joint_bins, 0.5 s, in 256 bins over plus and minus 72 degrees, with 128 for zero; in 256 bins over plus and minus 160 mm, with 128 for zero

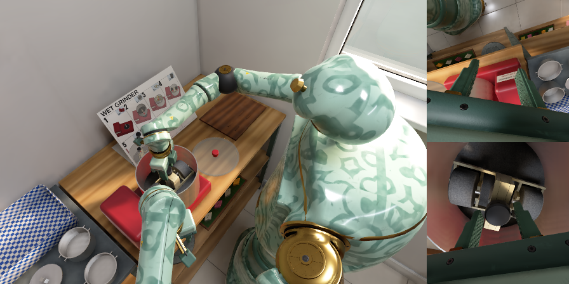R joints 89 7 -99 74 -121 97 28, 486 -2 204, -1 -1 -100, 18 -98 1, 48. L joints 70 58 -56 134 144 -139 78, 325 241 311, 0 1 -100, 75 66 1, 58. Torso joints 447. Base. Camera 165 386 968, 21 -58 -78, -94 -34 0

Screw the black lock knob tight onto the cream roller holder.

135 127 117 128 142 118 25 112 128 128 128 128 128 128 128 134 128 128 128 128
